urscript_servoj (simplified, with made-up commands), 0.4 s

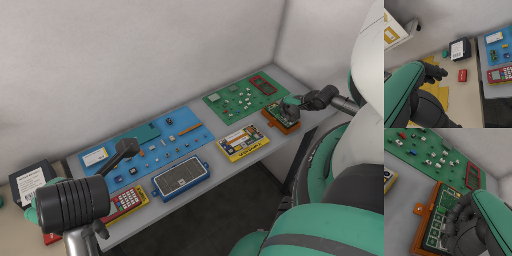R joints -43 14 30 119 19 -46 20, 240 -460 25, 2 0 -100, 85 -53 1, 0, tips 17 44 102, 19 55 108, 7 43 75, -10 40 66, -21 39 59. L joints 19 52 0 134 49 -99 34, 413 276 340, 0 0 -100, -100 0 0, 96, tips 15 12 123, 21 -106 124, 4 -106 125, -12 -107 122, -28 -104 102. Torso joints 343. Base. Camera 116 328 812, 39 -53 -75, -83 -56 -3
right: servoj([-0.7511, 0.2410, 0.5189, 2.0764, 0.3234, -0.8012, 0.3432])
right: rq_move(255)
right: set_thumb([0.017, 0.044, 0.102])
right: set_index([0.019, 0.055, 0.108])
right: set_middle([0.007, 0.043, 0.075])
right: set_ring([-0.010, 0.040, 0.066])
right: set_little([-0.021, 0.039, 0.059])
left: servoj([0.3321, 0.9123, -0.0012, 2.3379, 0.8488, -1.7212, 0.5895])
left: rq_move(0)
left: set_thumb([0.015, 0.012, 0.123])
left: set_index([0.021, -0.106, 0.124])
left: set_middle([0.004, -0.106, 0.125])
left: set_ring([-0.012, -0.107, 0.122])
left: set_little([-0.028, -0.104, 0.102])
set_torso([0.343])
set_base([0.000, 0.000, 0.0000])

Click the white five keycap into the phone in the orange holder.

right: servoj([-0.7605, 0.2438, 0.5186, 2.0810, 0.3254, -0.8101, 0.3489])
right: rq_move(251)
right: set_thumb([0.018, 0.034, 0.107])
right: set_index([0.019, 0.058, 0.108])
right: set_middle([0.006, 0.043, 0.075])
left: servoj([0.3435, 0.9115, -0.0094, 2.3372, 0.8484, -1.7265, 0.5927])
set_base([0.000, 0.000, 0.0004])
